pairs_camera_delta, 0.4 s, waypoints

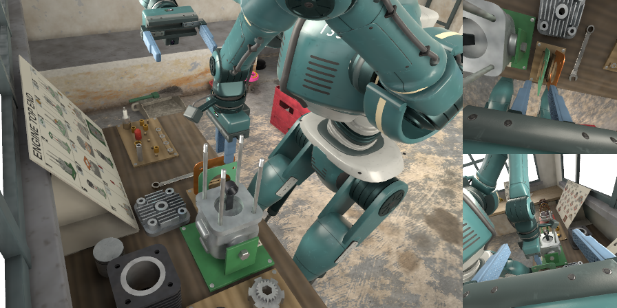R -94 -213 718, 41 77 -49, -89 24 -38, 110. L -15 -4 773, -6 77 64, -45 -59 67, 30. Base. Camera 1366, 6 -77 -63

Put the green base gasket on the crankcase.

R: position x=+0 y=+0 z=+0 | L: position x=-10 y=+33 z=+32 rotation rx=-0.7 ry=-0.1 rz=-0.1 grip=-12
